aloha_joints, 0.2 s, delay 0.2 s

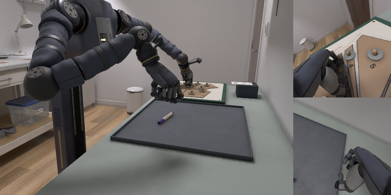R joints 29 49 -29 125 43 -93 60, 471 -232 142, -13 18 -97, 97 -20 -16, 17, tips 17 23 106, 17 68 108, 6 43 75, -10 41 66, -21 39 60. L joints 28 86 -63 93 39 -62 128, 394 646 18, 17 1 -98, 5 -100 0, 24, tips 17 -19 107, 16 -73 108, 7 -44 68, -10 -42 60, -22 -40 55. Torso joints 715. Base. Camera 687 -977 363, -34 90 -26, 94 35 0
[0.488, 1.506, -1.100, 1.626, 0.687, -1.085, 2.232, 0.25, 0.017, -0.019, 0.107, 0.016, -0.073, 0.108, 0.007, -0.044, 0.068, -0.010, -0.042, 0.060, -0.022, -0.040, 0.055, 0.498, 0.858, -0.502, 2.188, 0.745, -1.629, 1.044, 0.18, 0.017, 0.023, 0.106, 0.017, 0.068, 0.108, 0.006, 0.043, 0.075, -0.010, 0.041, 0.066, -0.021, 0.039, 0.060, 0.715, 0.000, 0.000, 0.000]

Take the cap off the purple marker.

[0.488, 1.507, -1.100, 1.626, 0.687, -1.085, 2.232, 0.25, 0.017, -0.019, 0.107, 0.016, -0.074, 0.108, 0.007, -0.043, 0.073, -0.010, -0.042, 0.062, -0.021, -0.039, 0.058, 0.502, 0.653, -0.778, 2.261, 0.375, -1.735, 1.153, 0.16, 0.017, 0.025, 0.106, 0.017, 0.069, 0.108, 0.006, 0.043, 0.074, -0.010, 0.040, 0.066, -0.022, 0.039, 0.060, 0.715, 0.000, 0.000, 0.000]
